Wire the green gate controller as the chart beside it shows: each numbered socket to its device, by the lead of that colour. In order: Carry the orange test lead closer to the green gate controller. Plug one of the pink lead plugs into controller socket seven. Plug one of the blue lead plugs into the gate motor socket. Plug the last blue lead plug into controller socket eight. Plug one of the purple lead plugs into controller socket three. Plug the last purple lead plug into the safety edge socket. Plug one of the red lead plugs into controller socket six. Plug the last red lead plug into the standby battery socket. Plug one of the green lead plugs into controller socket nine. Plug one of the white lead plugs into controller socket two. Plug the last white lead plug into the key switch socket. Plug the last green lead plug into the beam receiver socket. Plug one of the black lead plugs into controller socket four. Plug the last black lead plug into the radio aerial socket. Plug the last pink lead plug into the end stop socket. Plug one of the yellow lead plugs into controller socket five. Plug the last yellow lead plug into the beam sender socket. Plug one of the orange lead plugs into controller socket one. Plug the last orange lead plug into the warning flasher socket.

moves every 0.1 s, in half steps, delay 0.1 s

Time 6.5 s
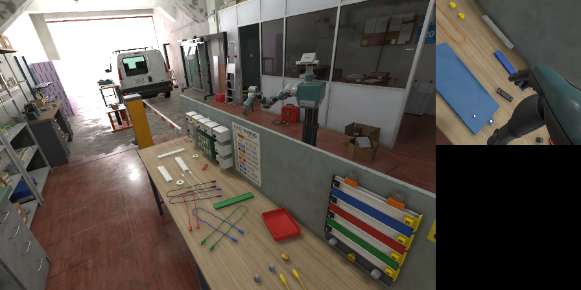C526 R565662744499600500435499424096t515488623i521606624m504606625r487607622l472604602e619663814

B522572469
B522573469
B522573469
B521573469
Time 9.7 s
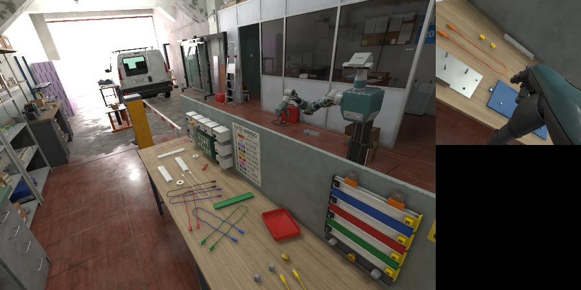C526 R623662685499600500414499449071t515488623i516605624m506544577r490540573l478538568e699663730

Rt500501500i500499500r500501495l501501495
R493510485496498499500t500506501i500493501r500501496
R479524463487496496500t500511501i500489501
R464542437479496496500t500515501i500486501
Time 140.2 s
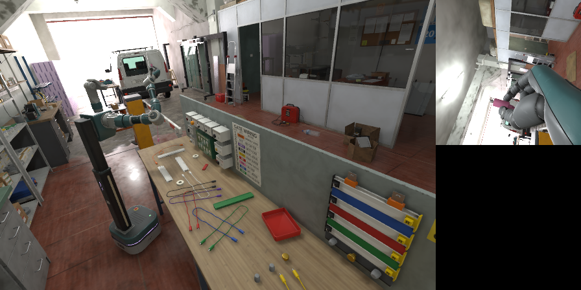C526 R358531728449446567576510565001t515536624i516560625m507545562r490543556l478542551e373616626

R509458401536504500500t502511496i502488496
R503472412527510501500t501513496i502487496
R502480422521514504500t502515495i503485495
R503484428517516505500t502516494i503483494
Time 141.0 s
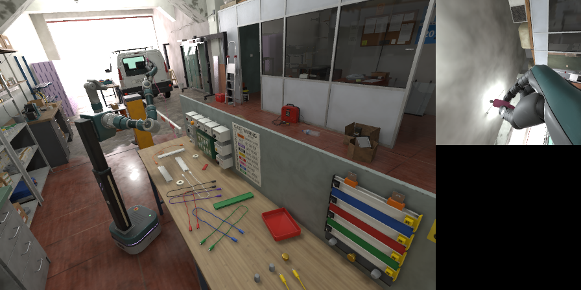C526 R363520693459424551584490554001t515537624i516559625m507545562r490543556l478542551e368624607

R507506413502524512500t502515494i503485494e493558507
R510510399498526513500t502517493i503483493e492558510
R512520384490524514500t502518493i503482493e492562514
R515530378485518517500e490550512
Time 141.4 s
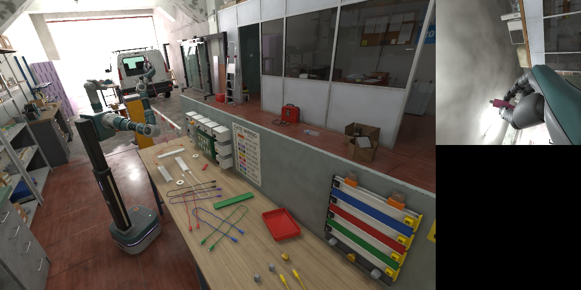C526 R366521675474421556592497539001t515537623i516559625m507545562r490543556l478542551e366634607

R517538381477508518500e491536506
R521542391471496517500e494522503
R525548402466482516500e498508502
R527552414468472514500
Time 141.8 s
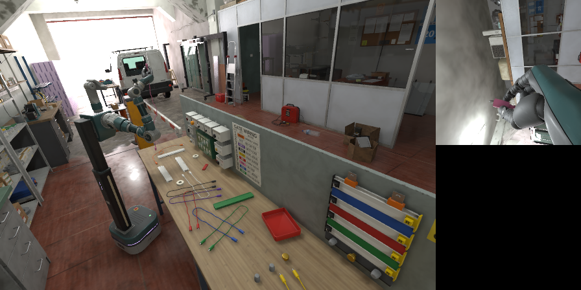C526 R371530652487429569594515532001t515537623i516559625m507545562r490543556l478542551e365642608

R528570432486474513500
R532588452508486511500
R533606470528504511500
R530612476536520510500
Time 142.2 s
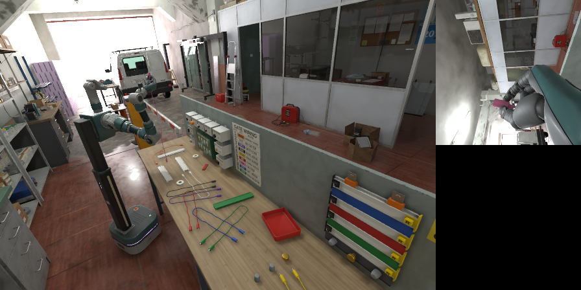C526 R378545636482435574586527544001t515537623i516559625m507545562r490543556l478542551e364649613

R527614467530530511500
R524612453517536513500
R521608437499540518500
R519602425488540523500
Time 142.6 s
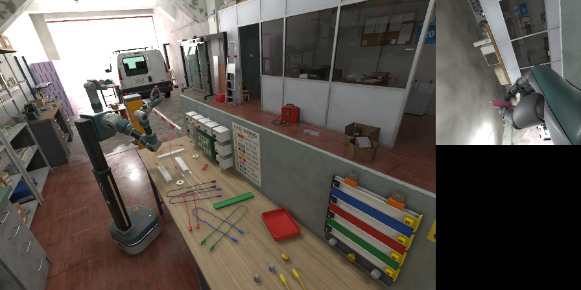C526 R386568629501421561591526533001t515537623i516559625m507545562r490543556l478542551e353672631

R516590420479538528500
R514582420473536531500e472518448
R510572421471532534500
R511568425470528536500
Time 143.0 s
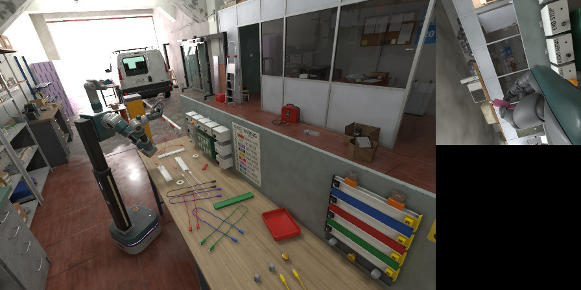C526 R391589613533433566589546502001t515537623i516559625m507545562r490543556l478542551e344680625

R518562440468520536500e459502410
R527558459466514539500e445500398
R537554489465508541500e448490402
R542552517465504541500t502516495i503483494e455478408
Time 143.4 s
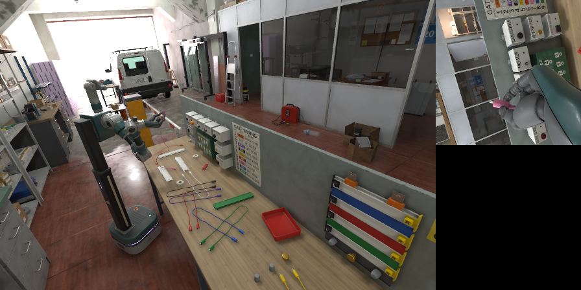C526 R397604600558461572573564476001t515537623i516559625m507545562r490543556l478542551e336680607

R546552539462504539500t502518494i503481493e471472426
R545554549462508539500t502512496i502487495e475464431
R541558560460512538500t502514495i503485495e482458434
R536564567459514534500t502516494i503483493e494454444
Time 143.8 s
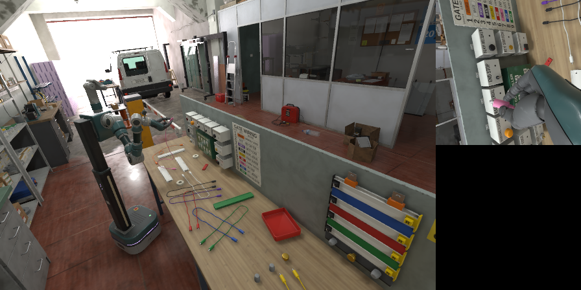C526 R407616606567499574551573455001t515537624i516559625m507545562r490543556l478542551e329675591

R535574571457514530500t502518493i503481493e507454460
R534582575454512527500e510438454
R529594572454508525500e513436457
R522604565455502520500e517446472
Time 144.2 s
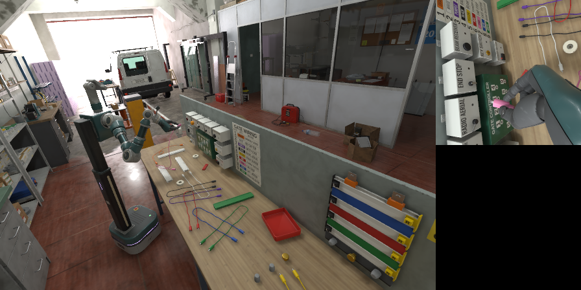C526 R415633620570536562530564429000t515537624i516559625m507545562r490543556l478542551e329664580

R517610552458494516500
R513616540460486513500
R510622525461478511500
R506624513465470510500
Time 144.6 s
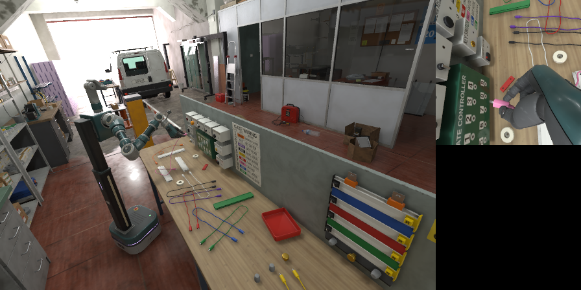C526 R419658631562562548526542413000t515537624i516559626m507545562r490543556l478542551e332655576

R504624501469466510500
R508622497473464509500
R523608506481472507500
R538590520489484504500
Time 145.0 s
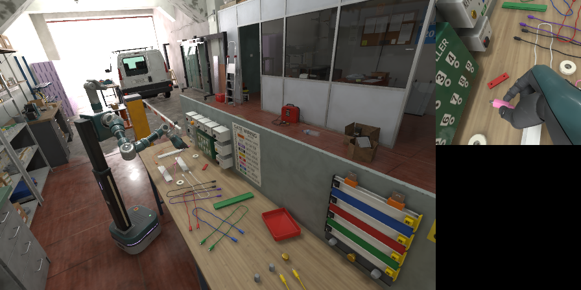C526 R421685632547576544544523413000t515537624i516559626m507545562r490543556l478542551e330653573

R541562523
R530538519
R514514512
Rt503515495i503484494
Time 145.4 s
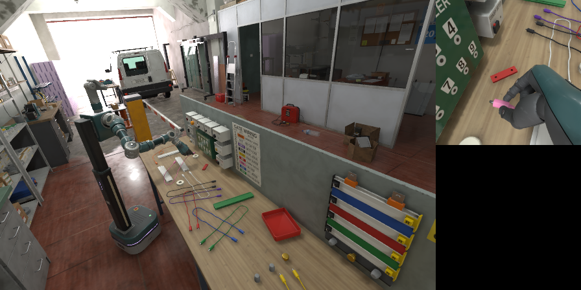C526 R428700635542580543550520415000t515537624i516559626m507545562r490543556l478542551e336652577

Rt502509497i502490496
Rt502507498i502492497
Ri501492497
hold
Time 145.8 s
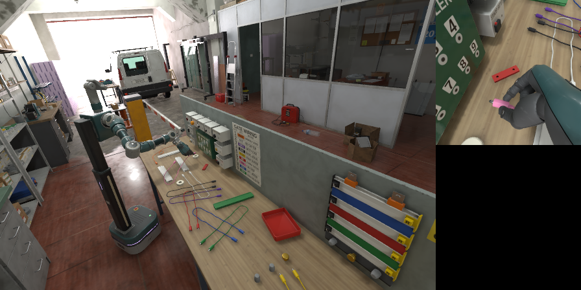C526 R429700636543579543550520415001t516536624i516560625m507545562r490543556l478542551e337652577

R500498502
hold
hold
hold
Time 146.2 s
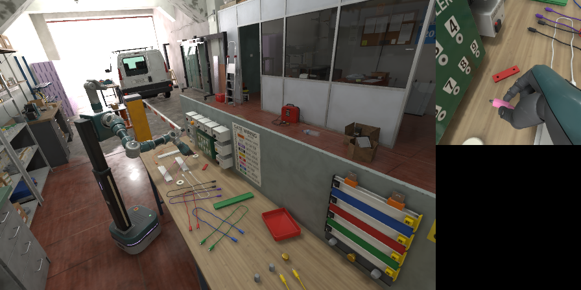C526 R429700636543579543549520415001t516536624i516560625m507545562r490543556l478542551e337652577

hold
R498498500e511476496
Re521450490
Re525440491
Re524444496
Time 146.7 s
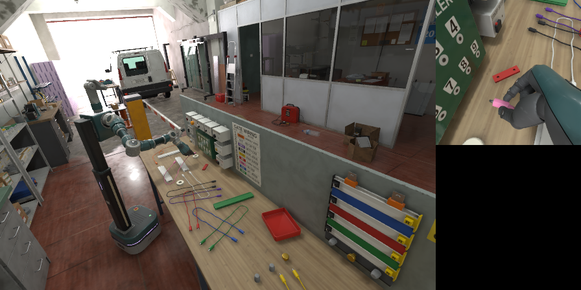C526 R429700636543579543550520415001t516536624i516560625m507545562r490543556l478542551e339647576

R498498500e522446498
Re520450500
Re519456503
hold
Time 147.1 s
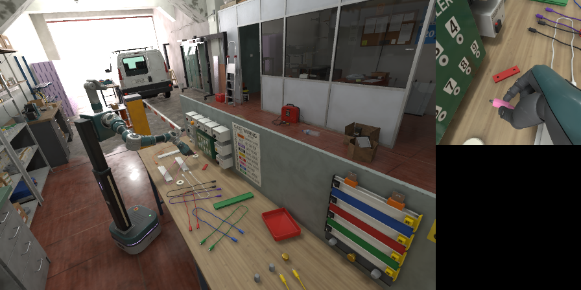C526 R429700636543579544550520415001t516536624i516560625m507545562r490543556l478542551e343636576

hold
hold
R500516500495500497500
R502538502491502496500t500507498i501492498e518510519
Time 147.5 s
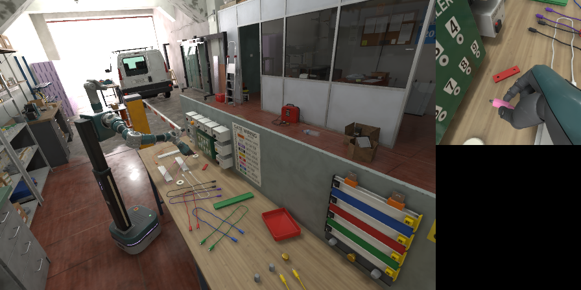C526 R429700636543579544550520415001t516536624i516560625m507545562r490543556l478542551e345633576

R505556503486504492500i501493498m500500501e524526530
R507564505484504491500e533516539
R507564507486504492500t501506498r500500501
R509556506489502494500t501507498i501492498
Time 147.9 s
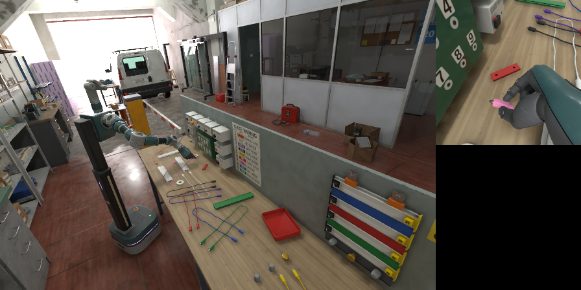C526 R431711636547581536549510413001t515536624i516560625m507545563r490543556l478542551e349636582

R511548504491502496500t501509497i501490497
R513538504t502511496i502488496r500501500e511530527
R509528506t501509497i501490497r500501499e499538514
Rt501506498i501494498
